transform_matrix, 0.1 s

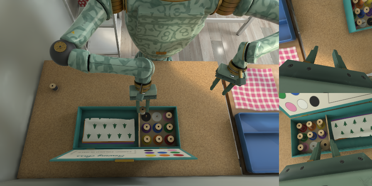R 499 -112 122, 53 3 -85, 6 -100 1, 29. L 411 243 143, 34 -17 -93, -43 -90 1, 48. Base. Camera 706 -149 842, -37 3 -93, 1 100 3
right matrix: 0.845 0.061 0.532 0.499 0.056 -0.998 0.026 -0.112 0.533 0.008 -0.846 0.122; gripper: 0.029
left matrix: 0.837 -0.430 0.340 0.411 -0.395 -0.903 -0.168 0.243 0.379 0.006 -0.925 0.143; gripper: 0.048
base: 0.000 0.000 0.000

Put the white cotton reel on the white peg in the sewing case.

right matrix: 0.838 0.131 0.530 0.500 0.111 -0.991 0.070 -0.078 0.535 0.000 -0.845 0.114; gripper: 0.023
left matrix: 0.837 -0.430 0.340 0.411 -0.395 -0.903 -0.168 0.243 0.379 0.007 -0.925 0.143
